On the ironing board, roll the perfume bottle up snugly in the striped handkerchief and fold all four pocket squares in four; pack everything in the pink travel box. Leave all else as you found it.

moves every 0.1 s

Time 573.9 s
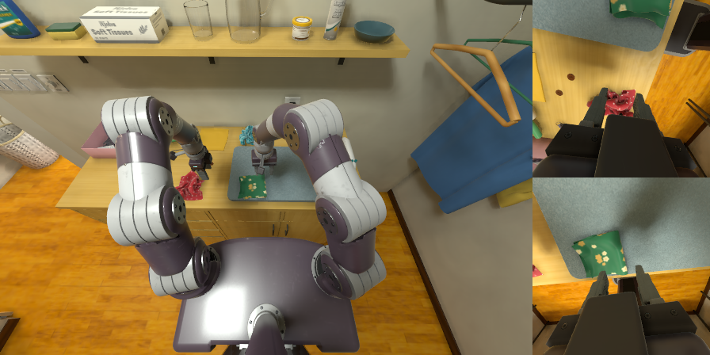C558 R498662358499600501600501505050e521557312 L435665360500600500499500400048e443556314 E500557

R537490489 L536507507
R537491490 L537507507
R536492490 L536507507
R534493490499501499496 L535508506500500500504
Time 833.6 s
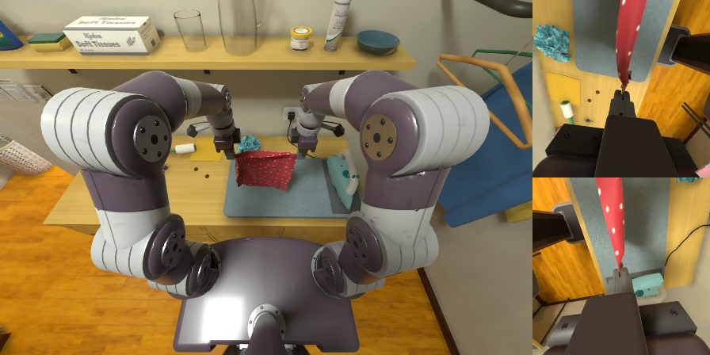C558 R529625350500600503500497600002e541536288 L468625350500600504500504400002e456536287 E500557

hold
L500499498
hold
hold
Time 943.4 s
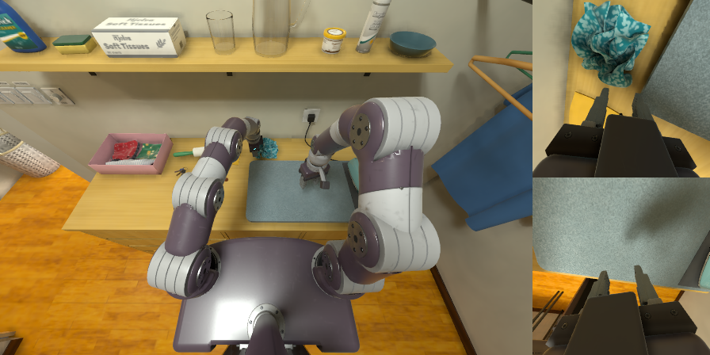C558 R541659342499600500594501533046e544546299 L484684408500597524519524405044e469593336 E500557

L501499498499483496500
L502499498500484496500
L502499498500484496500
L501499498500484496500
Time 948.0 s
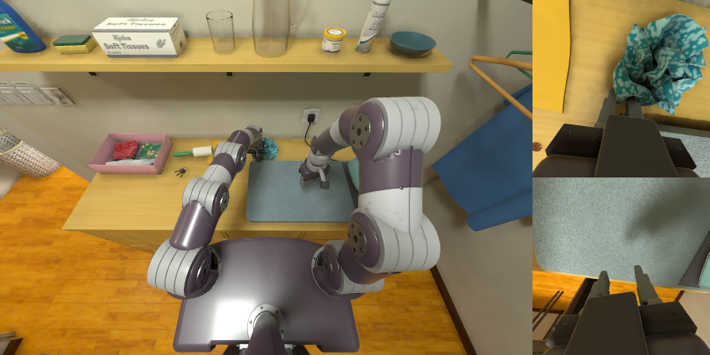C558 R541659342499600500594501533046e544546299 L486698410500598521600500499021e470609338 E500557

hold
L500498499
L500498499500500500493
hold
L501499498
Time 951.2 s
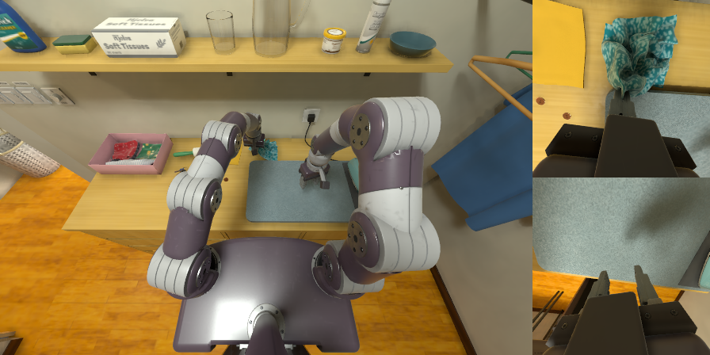C558 R541659342499600500594501533046e544546299 L486677400501599517599502487003e470584333 E500557

L499486477496508501500
L500489477496509501500
L500491477497510501500
L500492475497510501500
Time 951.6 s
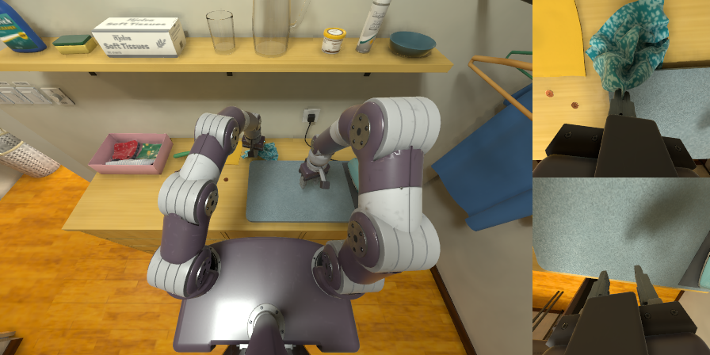C558 R541659342499600500594501533046e544546299 L486672391501599512596503474003e469576328 E500557

L500492474497509501500
L500493473496509501500
L500494473496509501500
L500495472497509501500
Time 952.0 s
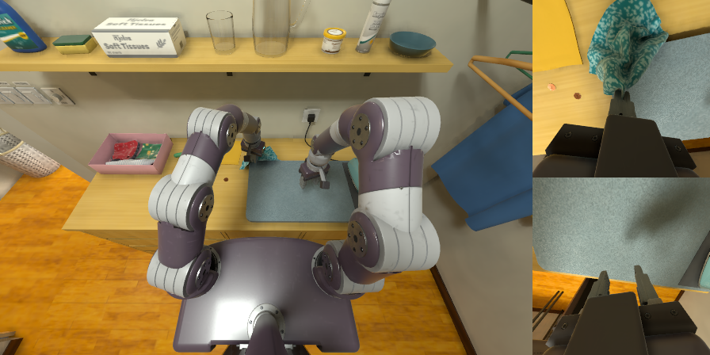C558 R541659342499600500594501533046e544546299 L485669380501600508592502461003e469569323 E500557

L500496471497509501500
L499497471497509501500
L499498481498506500500
hold
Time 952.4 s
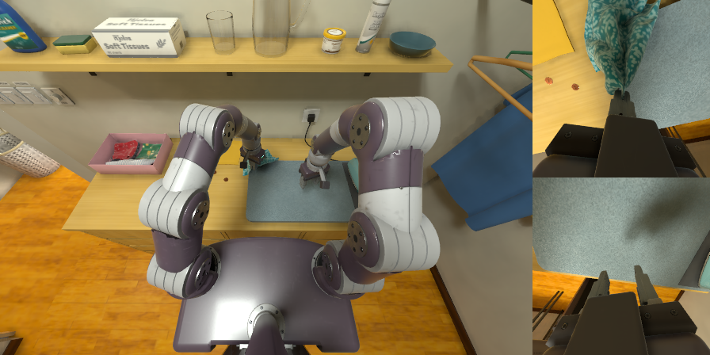C558 R541659342499600500594501533046e544546299 L485668370500600505587502450003e469563319 E500557

hold
L500500500
hold
hold
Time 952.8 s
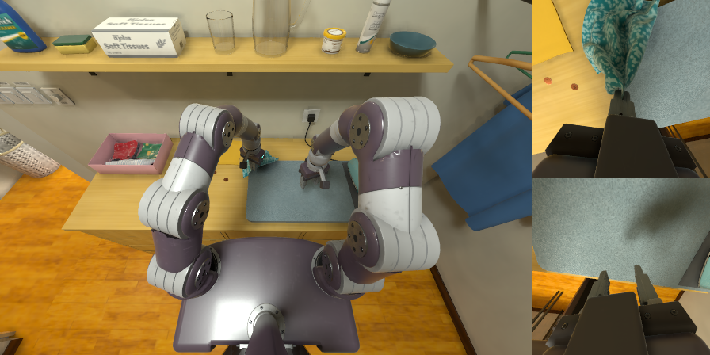C558 R541659342499600500594501533046e544546299 L485668369501600504587502450003e469563318 E500557

hold
hold
hold
hold
hold
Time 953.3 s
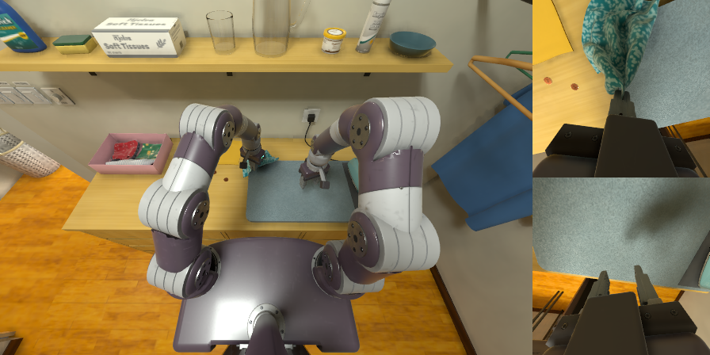C558 R541659342499600500594501533046e544546299 L485668369501600504587502450003e469563319 E500557

R505499498500498500500 L506501488499502500500
R510499498500497500500 L513504476498503501500
R513499498500496500500 L516506471498504501500
R513499497500496499500 L516506472498504500500
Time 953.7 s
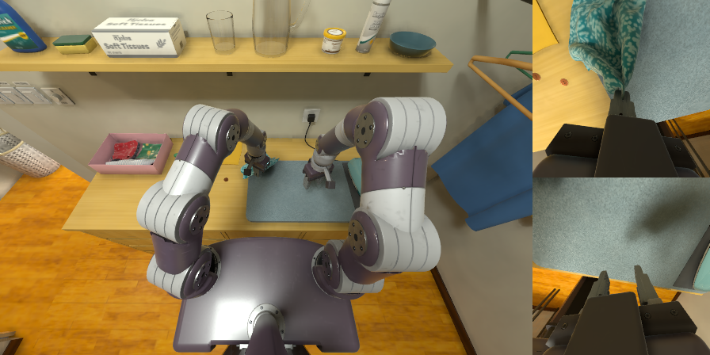C558 R545659342499600500593501538046e546546299 L490670360500600502584502446003e472562316 E500557

R512500498500496499500 L516506472498504500500
R511500498500495499500 L515507472498504500500
R512500498500494500500 L515508472
R512500497500493500500 L517509471
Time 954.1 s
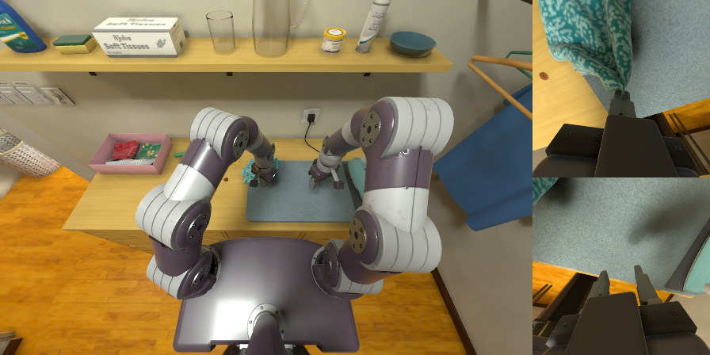C558 R551659341499600500589501545046e548546299 L497674349499600500582501442003e477561312 E500557

R513501497500493499500 L517509470
R512501497501492499500 L516509471
R510502498500492500500 L515509473
R509502499500493500500 L513508474
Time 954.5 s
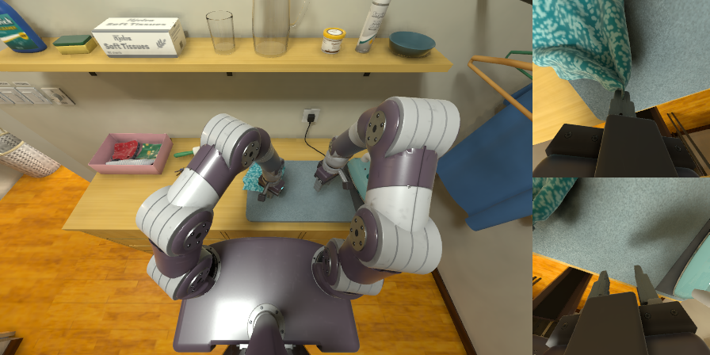C558 R556660341499600500583501555046e550547299 L504678337499600500582501442003e482562307 E500557

R507502500500493499500 L510506475499499499500
R505502501500492499500 L508505476499497499500
R504503503500492500500 L506504478500496500500
R504503505500492500500 L505503480500496500500
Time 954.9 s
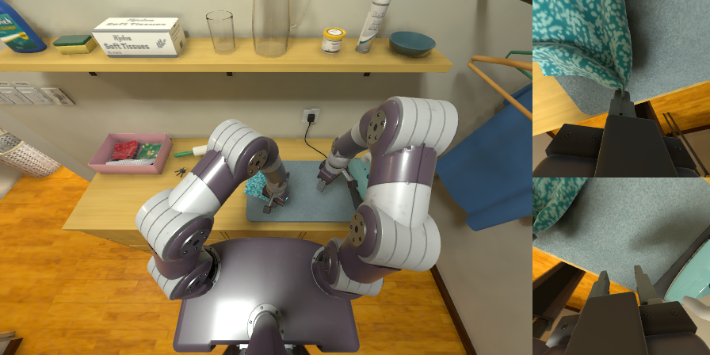C558 R558662342500600500576501564046e552548301 L508681328499600500584501446003e486562303 E500557

R503503507501493500500 L504503481500496500500
R501503507501493500500 L503502483500496499500
L502500489
R499500500500498499500
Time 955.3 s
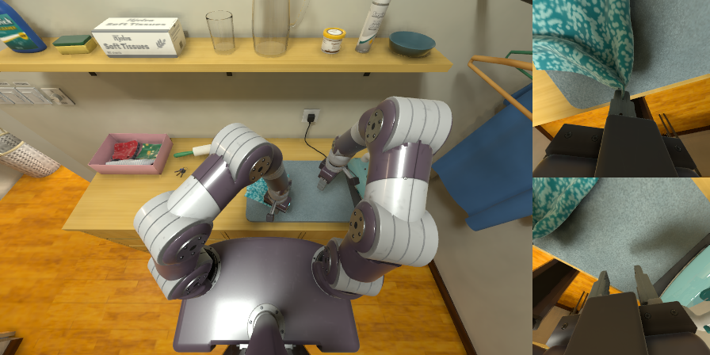C558 R559663344500600500571500570046e553549303 L509681322500600500586500450003e488561300 E500557

R499499499 L499499499499500500500
hold
hold
hold
hold
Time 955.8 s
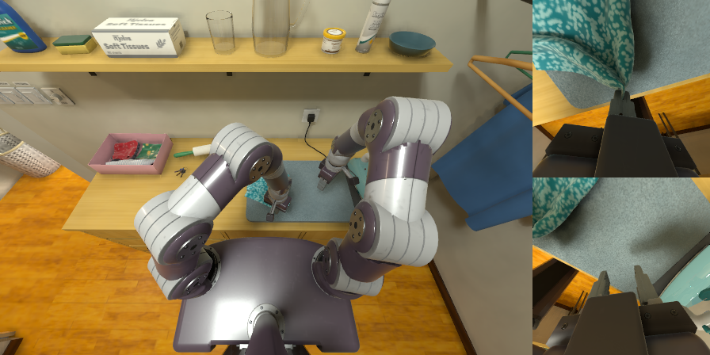C558 R559663344500600500571500571046e552549303 L509681322500600499587500450003e488561300 E500557

R498499498
hold
R498499499
L499500499
hold
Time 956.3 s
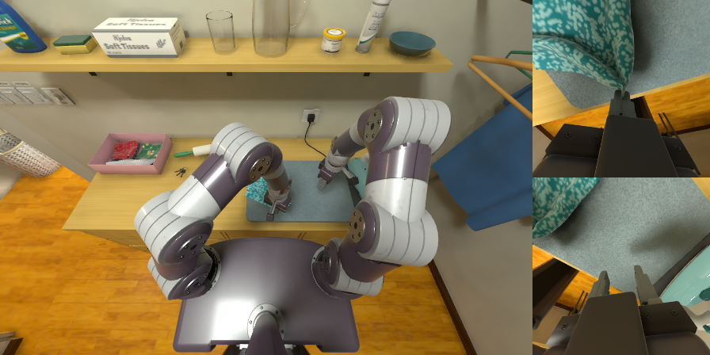C558 R559663344500600500571500571046e552549303 L509681322500600499587500450003e488561301 E500557

hold
hold
R504499504500497500500 L508499499501505500500
R510499510500494500500 L518500500501510500500
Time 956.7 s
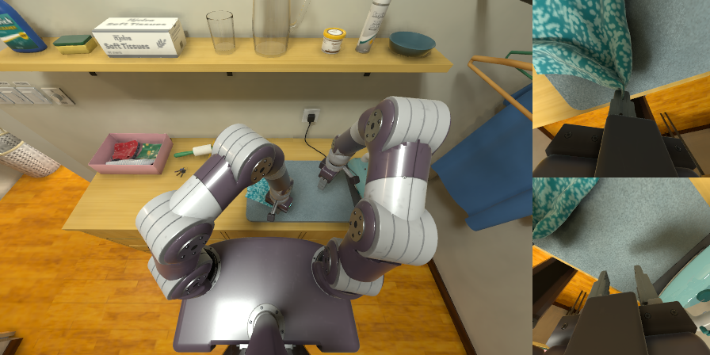C558 R560663346500600500568500573046e553550304 L512682322500600500584500446003e489562300 E500557

R513499512500493500500 L522501500500512500500
R512499511500492500500 L521502500500511500500
R511499511500492500500 L520502500500511499500
R511499509501493500500 L519502500501512499500
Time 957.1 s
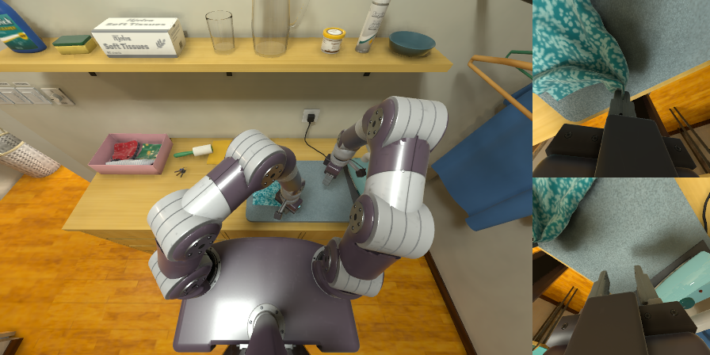C558 R565663351499600500560501580046e555552307 L521683323499600500573500432003e494564300 E500557

R511498508501493500500 L518503500500511499500
R511498508500492499500 L518503501500508499500
R512499508500492499500 L519505501500508500500
R512500507500492500500 L518506500500508500500
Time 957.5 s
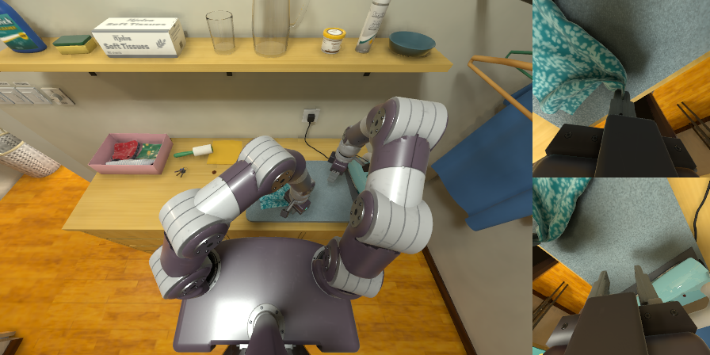C558 R571663355500600500550500587046e558554309 L529685323499600500564501423003e498568300 E500557

R511499506500492500500 L516507501501508499500
R509499505501493499500 L514507501501507499500
R506498505501493499500 L510508501
R504498504500493500500 L507509501
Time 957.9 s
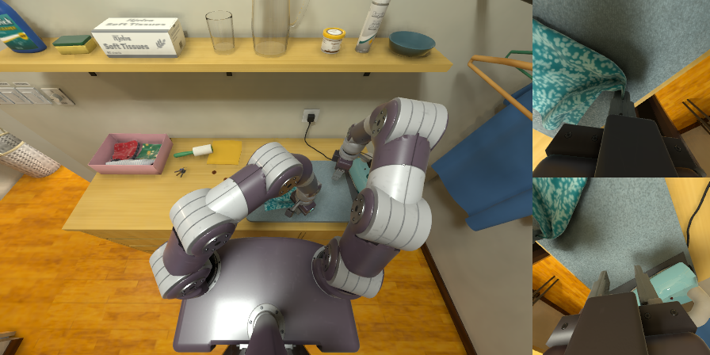C558 R574663358500600500540500592046e560555311 L534689324500600501558501418003e502573300 E500557

R502499502 L504505501500501499500
L501501500
R500499499
hold
hold
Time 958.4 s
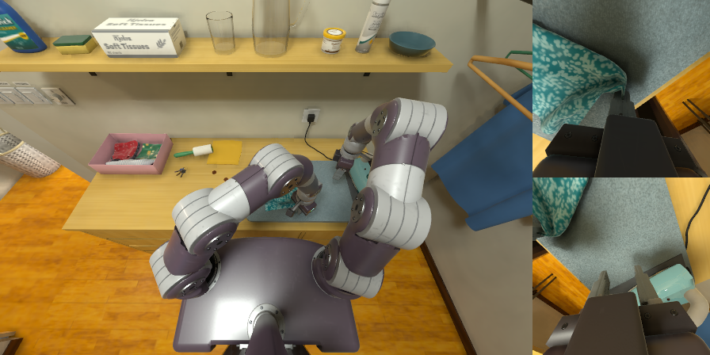C558 R575663358499600500538500592046e561556312 L535689324500600500557500418003e503575301 E500557

hold
L500501499500499500537
L500502499
hold
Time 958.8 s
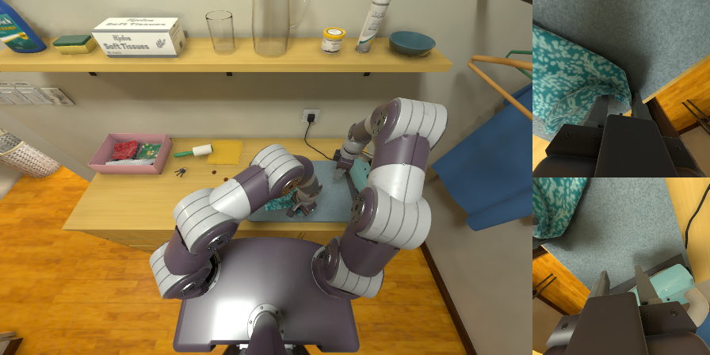C558 R575663358499600500538500592046e561556311 L535690324500600500557500418040e503575301 E500557

hold
hold
L499498499500500500506
L499490499500501500500
L498482499500502500500
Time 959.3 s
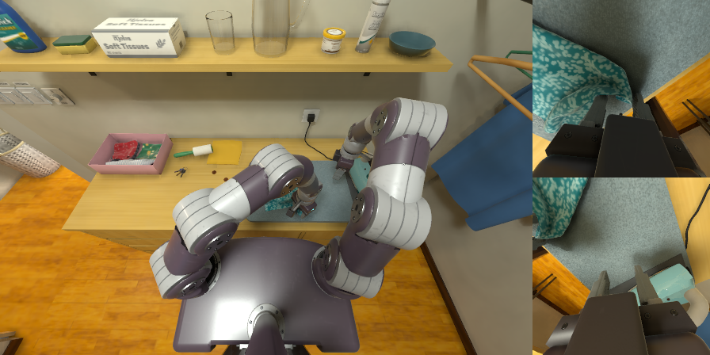C558 R575663358499600500538500592046e561556311 L535689324500600500557500418046e503574300 E500557

L498476499500502500500
L497474498500503500500
L495478499500506500500
L491485500500509500500
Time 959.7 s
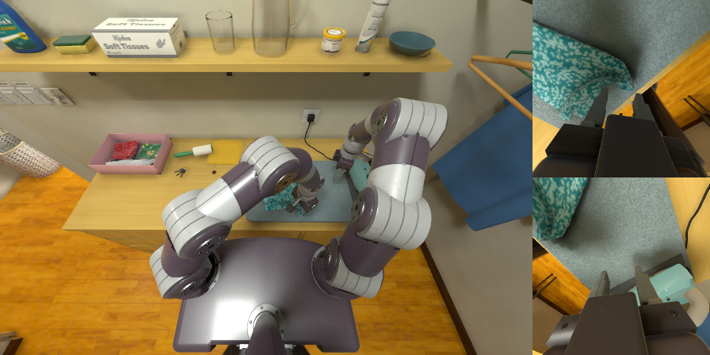C558 R575663358499600500538500592046e561556311 L534679324500600500552500415046e499567298 E500557

L486489501500511500500
L480490501500511500500
L474490502500511500500
L470491503500511501500
